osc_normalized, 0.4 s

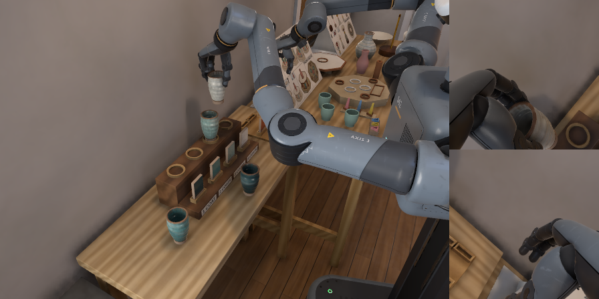R 435 -478 217, -1 -16 -99, 95 -31 4, 59, tips 17 9 124, 27 85 125, 6 85 125, -13 41 67. L 604 -215 284, -1 0 -100, -81 58 1, 46, tips 17 -14 124, 26 -76 125, 6 -77 125, -14 -42 57. Camera 386 708 723, 17 -78 -60, -98 -20 -2

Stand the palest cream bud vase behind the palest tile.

[0.000, 0.000, 0.000, 0.000, 0.000, 0.000, -0.24, 0.000, 0.000, 0.000, 0.000, 0.000, 0.000, 0.000, 0.000, 0.000, 0.000, 0.000, 0.000, -0.073, -0.201, -0.445, 0.003, -0.009, -0.059, 0.36, 0.000, 0.000, 0.000, 0.000, 0.000, 0.000, 0.000, 0.000, 0.000, 0.000, 0.000, 0.000]
